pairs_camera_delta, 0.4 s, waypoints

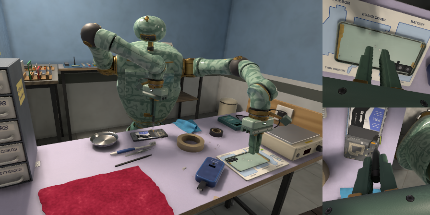R -33 23 882, -6 94 33, -74 -26 62, 11. L 335 153 703, -1 97 24, -88 10 -47, 12. Base. Camera 419, 5 -94 -34

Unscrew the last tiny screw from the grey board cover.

R: position x=+0 y=+1 z=+0 rotation rx=+3.3 ry=-44.4 rz=-15.6 grip=-11 | L: position x=+0 y=+0 z=+0 | base forward=+0 left=+0 turn_left=+0.0
